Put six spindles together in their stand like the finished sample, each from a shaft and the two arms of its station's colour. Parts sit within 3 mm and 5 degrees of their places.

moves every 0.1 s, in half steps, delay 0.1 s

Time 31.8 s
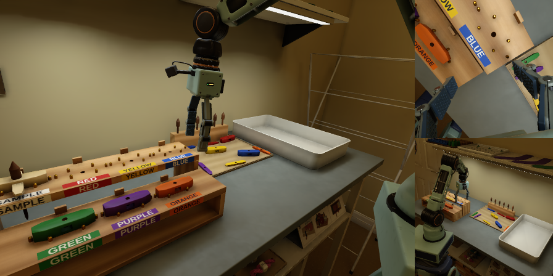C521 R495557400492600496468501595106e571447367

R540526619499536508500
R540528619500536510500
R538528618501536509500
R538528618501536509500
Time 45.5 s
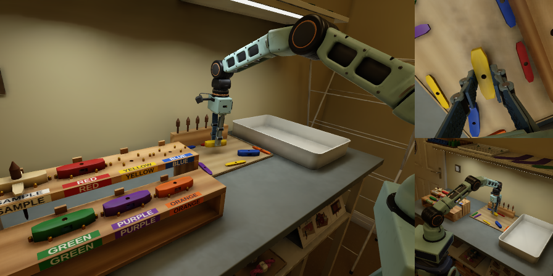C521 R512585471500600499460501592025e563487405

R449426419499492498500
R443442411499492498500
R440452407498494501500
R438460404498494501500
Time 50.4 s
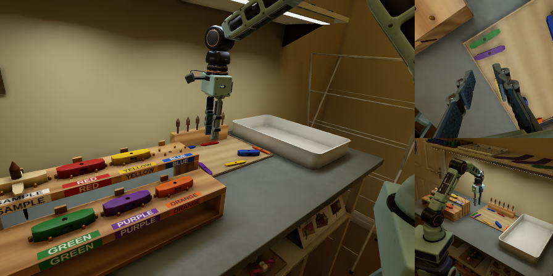C521 R509564434500600498461501592036e569456381

R588528584502512499500
R588530584500512500500
R586534581500512500500
R585540579502514499500
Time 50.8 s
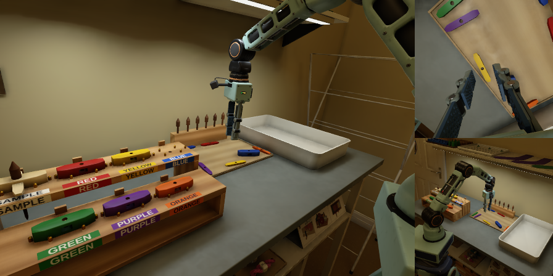C521 R528570452499600498470501595036e575460390

R578548574502514499500
R565554562502510499500
R547552545502508499500
R526546526503506500500
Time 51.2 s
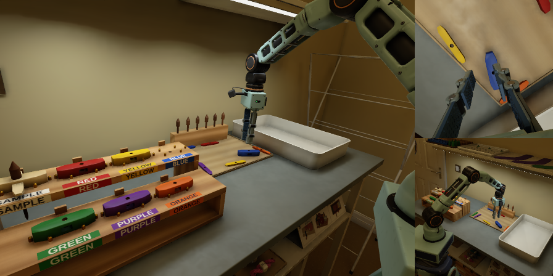C521 R543579467500600498478502598036e580468400

R511532512503504500500
hold
R500502500
R499498498500500500500
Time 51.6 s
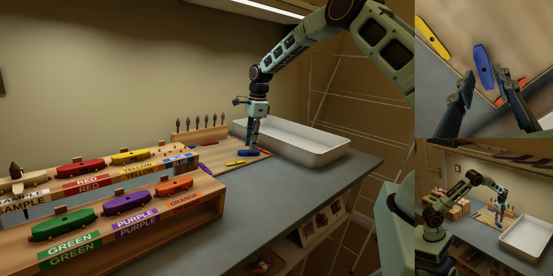C521 R549588472500600499482501598036e581472403

hold
hold
R498516501
R498530501
R498536501
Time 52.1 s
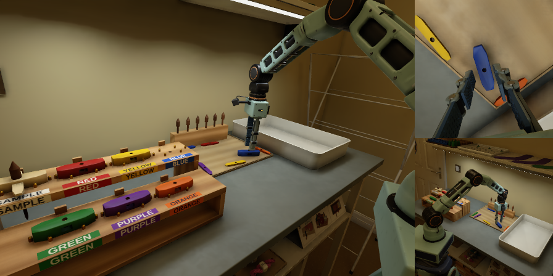C521 R548588471500600499482501598036e581472404

R499532498
R500518500
R500506500
hold
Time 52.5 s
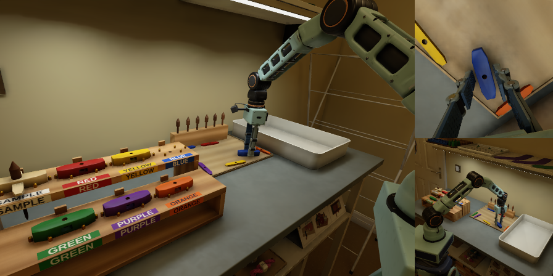C521 R548595471500600499482501598036e580475406

R500500500500500500464
hold
R500500500
hold
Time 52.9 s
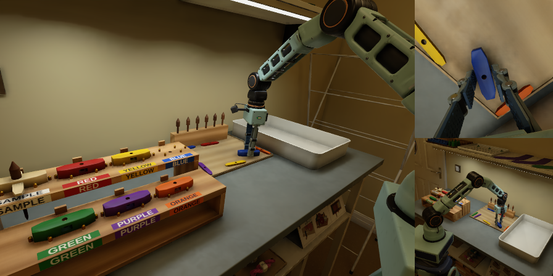C521 R548595472500600499482501598026e580475406

hold
hold
hold
hold
R498474497
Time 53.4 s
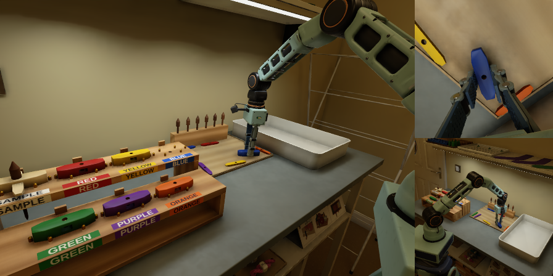C521 R548595472500600499482501598025e580475406

R491444491
R473424473500494500500
R453418452500488500500
R436424435499486498500
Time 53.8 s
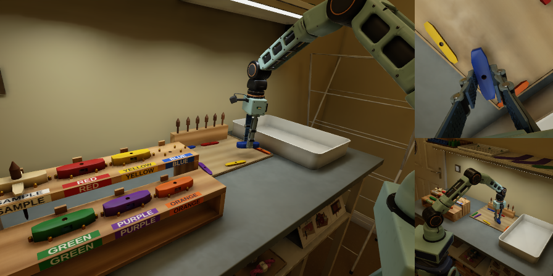C521 R546585469499600500480500598025e580469401

R427434427499484498500
R422448423499484498500
R419456418498484501500
R416462415498484501500
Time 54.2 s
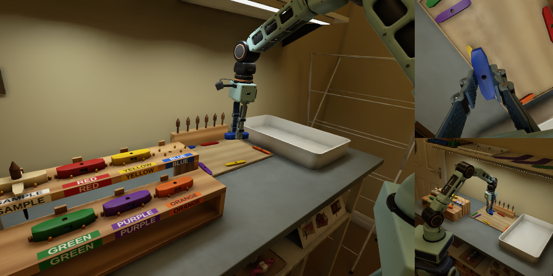C521 R528569451500600500468500595025e576460390

R417466417498484501500
R415468416498484501500
R413472415500484500500
R413474415500484500500
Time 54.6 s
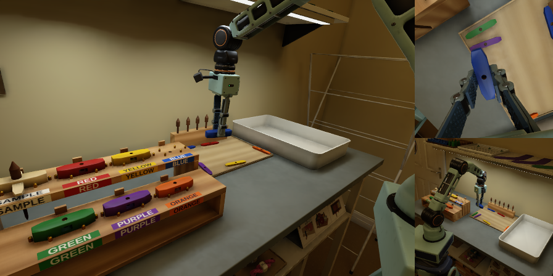C521 R510561433500600499456501590025e571455381

R413474415498484501500
R413478415498484501500
R416484418500484500500
R418492421500486500500
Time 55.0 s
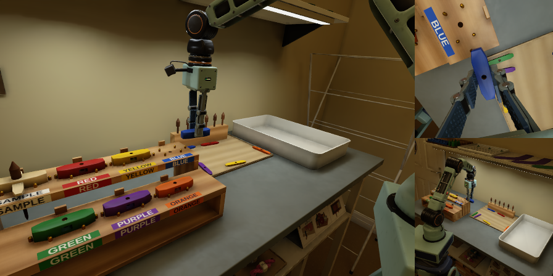C521 R493557416500600499447501585025e564455374

R431500432498488501500
R452514454498490501500
R472522471498492501500
R488518487
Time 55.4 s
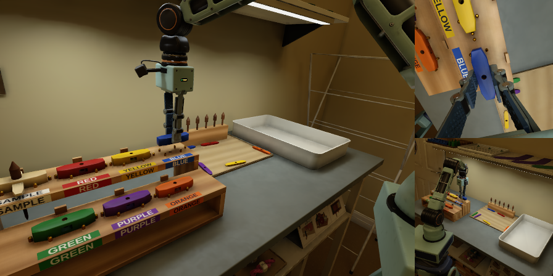C521 R478557402500600499439501579025e555458370

hold
hold
hold
R500508500
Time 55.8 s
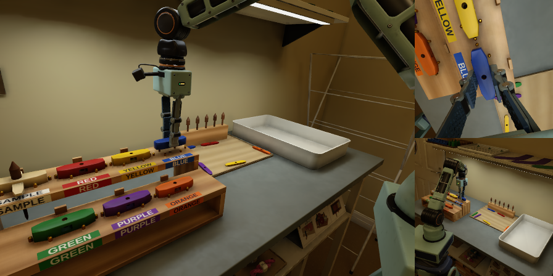C521 R477559400500600498438501578025e554459371

R500518500
R500522500
R500518500
R500512500
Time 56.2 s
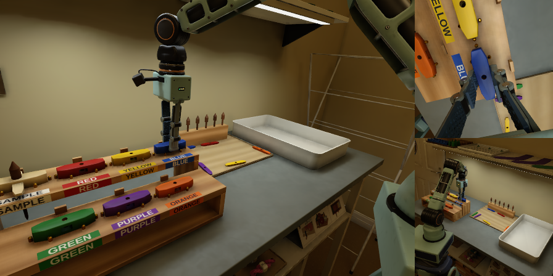C521 R477562400500600498438501578025e554460371

hold
hold
R500500500500500500511
hold
hold
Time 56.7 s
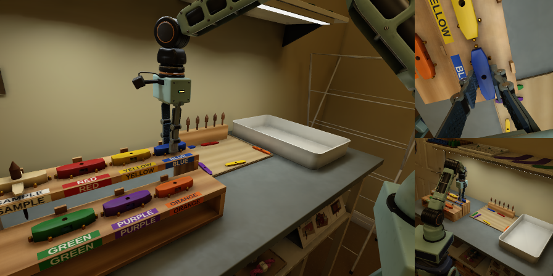C521 R477564400500600498438501578026e553460371

hold
R501496502
R504478505500504500500
R509460509500510500500
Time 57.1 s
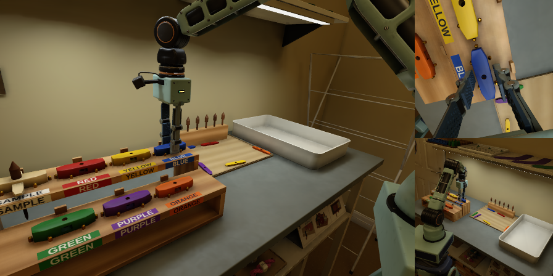C521 R477563400500600498438501578036e553460371

R525460524500528500500
R539470541502546499488
R548484552502554499500
R550496552500556500500
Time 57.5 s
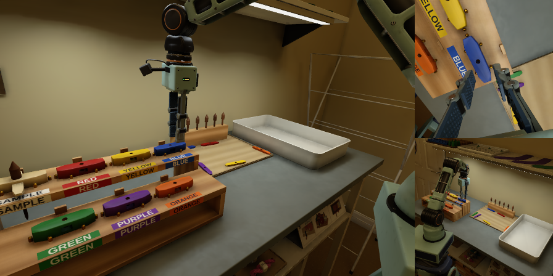C521 R482556405500600499455501589036e557457370

R551508554500556500500
R546518550500554500500
R538536542500554500500
R528554532500556500500
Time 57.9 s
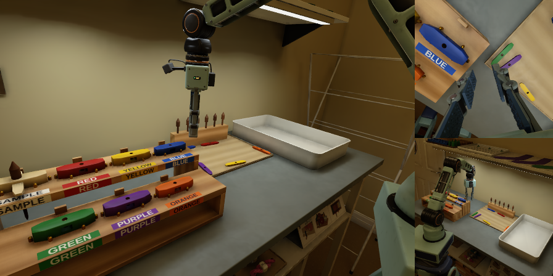C521 R491556415500600499491501600033e561455372

R520566520500556497500
R512572513500554497500
R509574509500554500500
R505572506501554502500
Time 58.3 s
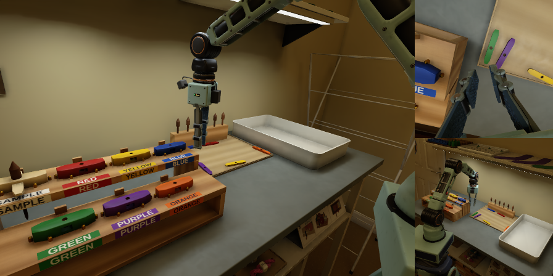C521 R497571422501600499538501593024e558459374

R504568505500552500500
R501564502500548500500
R501550502500540500500
R502534499500526500500
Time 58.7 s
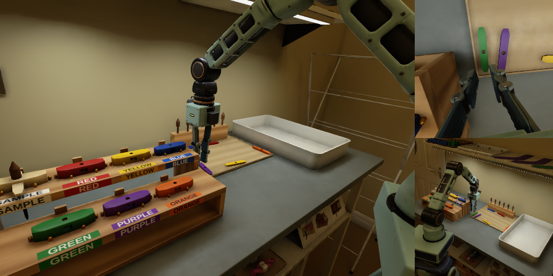C521 R498584423500600499568501574024e552465376

R500516500501514502500
R500506500
hold
hold
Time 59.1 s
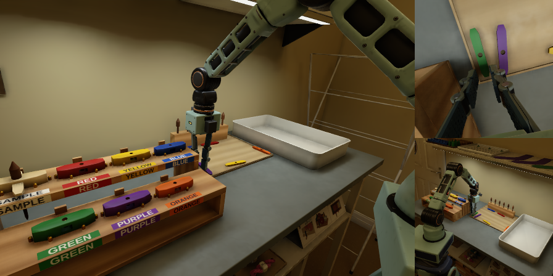C521 R498591423500600499580501561024e550467376

R502510499
R504520499
R503524500
R500518500
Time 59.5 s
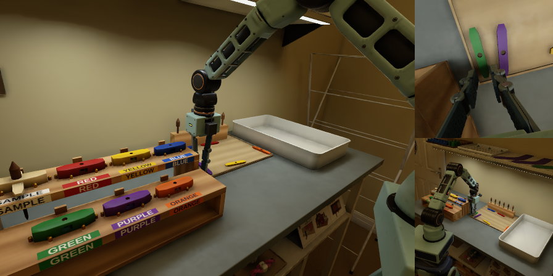C521 R499592423500600499579501561024e549467377

R500510500
R500504500
hold
R500504500499500498476
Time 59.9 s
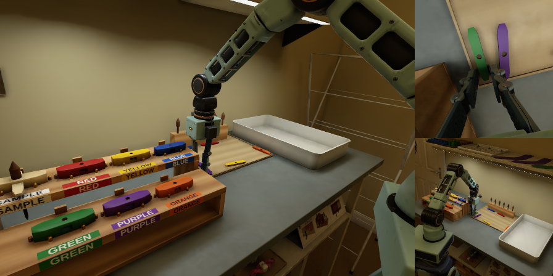C521 R499595423500600499579501561024e549468377

hold
hold
hold
hold
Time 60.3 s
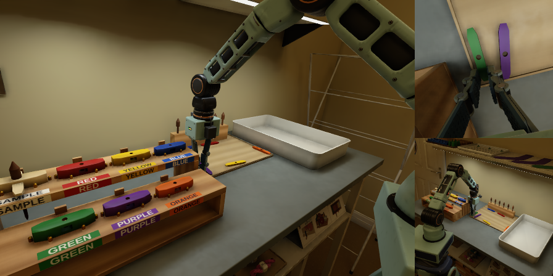C521 R498595423500600498579501561015e549469378

hold
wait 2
R503474500
R503442500
R498406494
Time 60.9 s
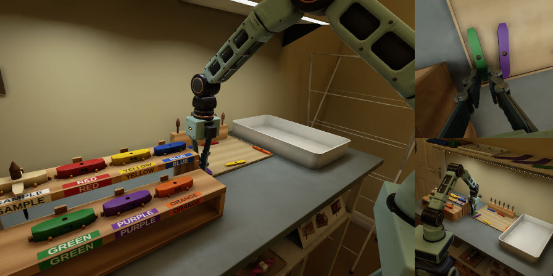C521 R499594423500600499579501561015e549468377

R495388486
R492382471
R486386456
R476400436
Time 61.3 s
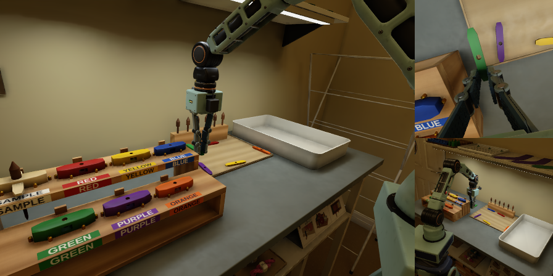C521 R498571420500600499579501561015e556458370

R466420416
R459452399
R456476388499498498500
R456490384
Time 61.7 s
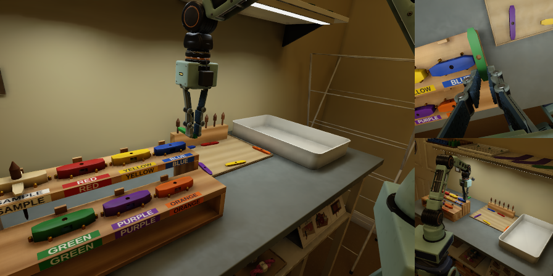C521 R491553402500600499579500561015e560450359

R456494384499500498500
R454496382
R454496382
R456496381
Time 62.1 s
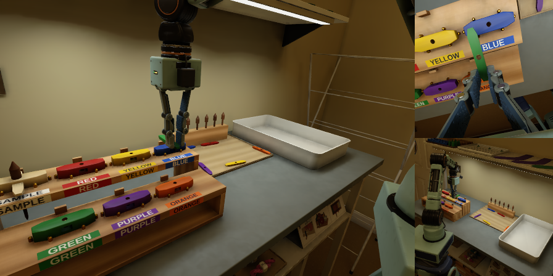C521 R481551377502600499579499561015e558449349

R456496384
R454498385497500500500
R454504382
R454512382
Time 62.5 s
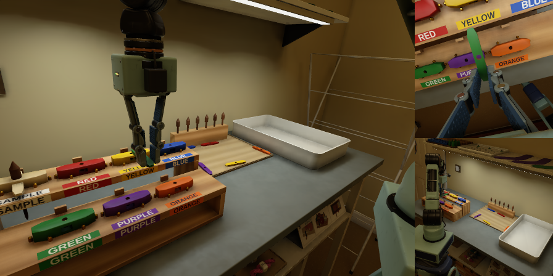C521 R471551351502600498579499561015e553451341

R456518384498498501500
R458534387
R462548399
R468562422
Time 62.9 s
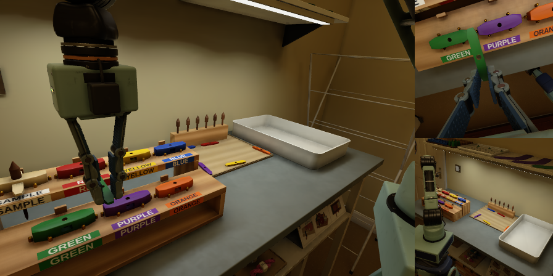C521 R462555326503600498578499562015e544458332

R477568448498500501500
R490558475
R497542490
R499520498
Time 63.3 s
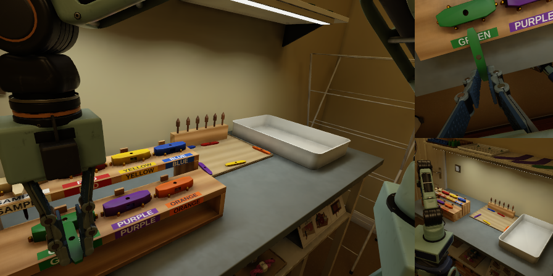C521 R457569313503600498578499562015e536466326

hold
hold
hold
hold
R498504504501500502500
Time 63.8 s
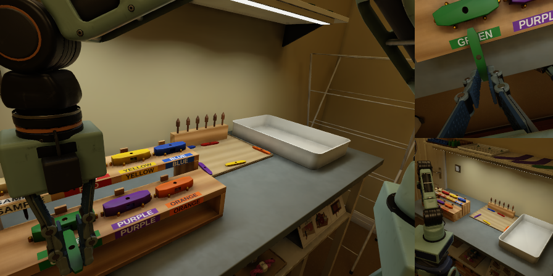C521 R457571313502600497578500562015e536467326

R496508508504500502500
R492506513
R487504517501500502500
R485502521
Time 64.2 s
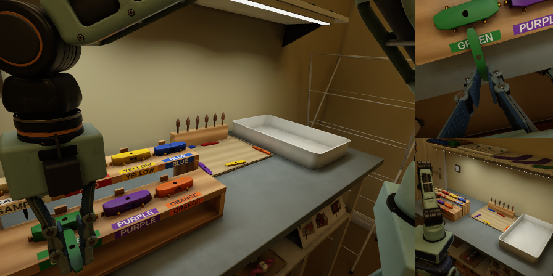C521 R456572314502600499578499562015e535467326

R485500521
R482500526
R477502529
R480502524
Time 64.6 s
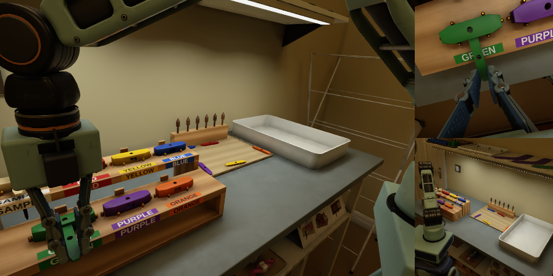C521 R452572319501600499578500562015e533470328

R488500514
R493498510
R491500511
R491500511
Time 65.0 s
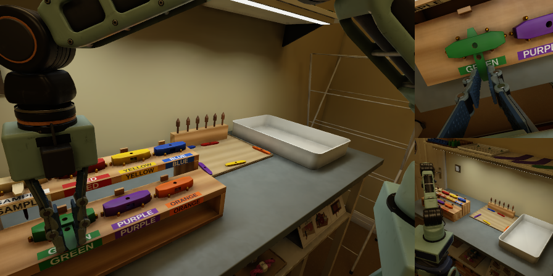C521 R449573323501600499578500562015e531472330

R491500511
R489500513
R488500514
hold
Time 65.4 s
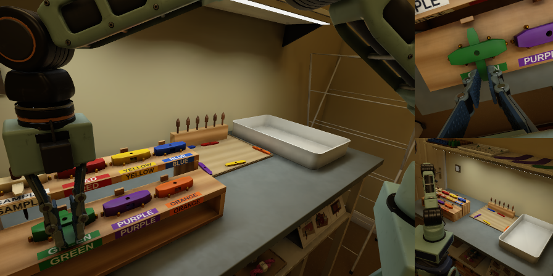C521 R447573325501600499578500562015e530474331

hold
R500500500
hold
R500502500500500500510
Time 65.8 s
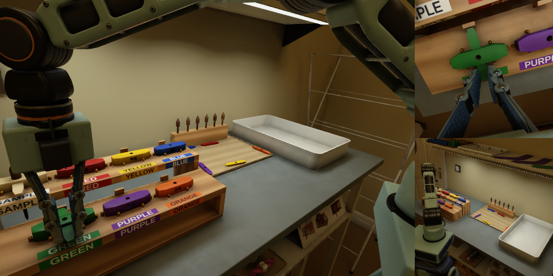C521 R446573327501600499578500562015e529475332

R500500500500500500509
R500500500
hold
R500496500
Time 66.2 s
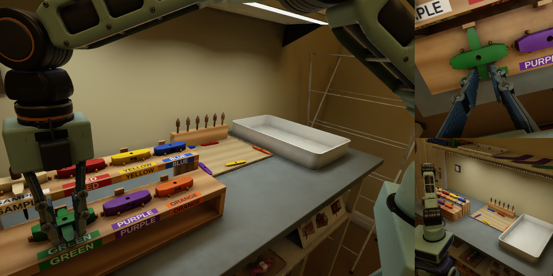C521 R446573327501600499578500562024e529475332

R502474503
R507450510500500500504
R523436535
R537434562500502500500
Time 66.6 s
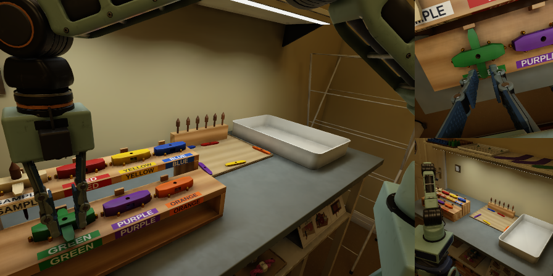C521 R447567328501600499578500562025e531473332

R551444584500504500500
R558460594499504498500
R561474601500504497500
R562482606502504499500
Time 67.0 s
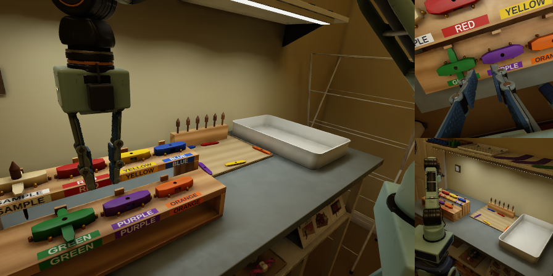C521 R457555344500600499580501560028e541461339

R563488605500504500500
R566492608500504500500
R563496605500504497500
R562498603500504497500
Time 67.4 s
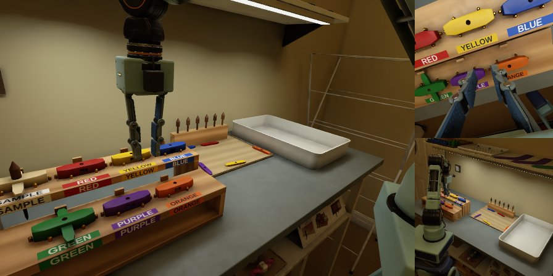C521 R471552368500600499582501558028e552453347

R563500605502504499500
R563500605502504499500
R563508605500504500500
R562518606500504500500
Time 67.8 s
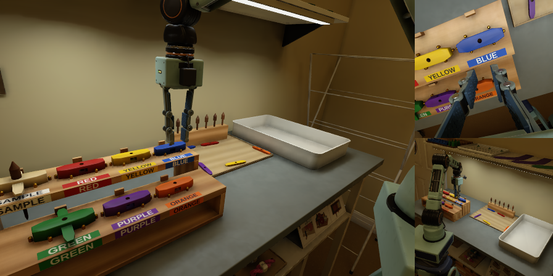C521 R485552391500600499583500555028e558450355

R561530601502504499500
R558544594502504499500
R549564585500504500500
R542580576500504500500
